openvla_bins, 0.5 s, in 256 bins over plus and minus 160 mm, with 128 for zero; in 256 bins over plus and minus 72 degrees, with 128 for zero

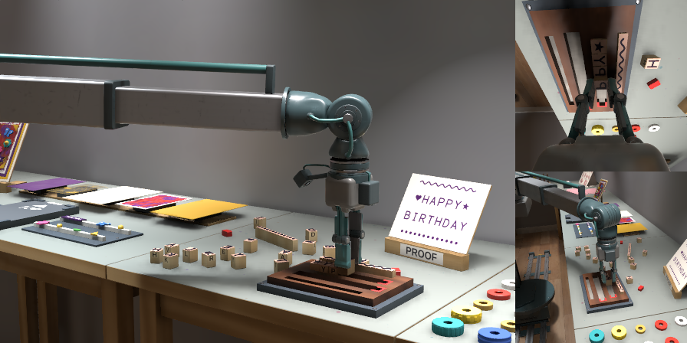R 148 138 1240, 1 99 15, 62 -12 78, 21. Base. Camera 381, 0 -99 -15

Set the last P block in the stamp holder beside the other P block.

128 136 130 128 127 129 82 128 128 128
